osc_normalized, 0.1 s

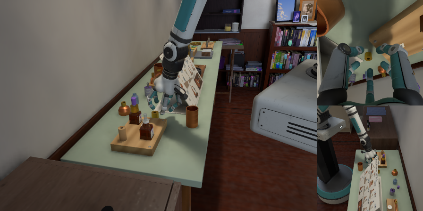R 614 6 841, 32 0 -95, 84 46 28, 59, tips 0 -37 147, 35 -11 146, 22 31 147, -22 30 146, -35 -12 147. Base. Camera 12 602 1258, 65 -62 -44, -71 -70 -5

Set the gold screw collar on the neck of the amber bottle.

[0.071, -0.012, -0.039, -0.041, 0.054, 0.135, 0.26, 0.000, 0.000, 0.000, 0.000, 0.000, 0.000, 0.000, 0.000, 0.000, 0.000, 0.000, 0.000, 0.000, 0.000, 0.000, 0.000, 0.000, 0.000]
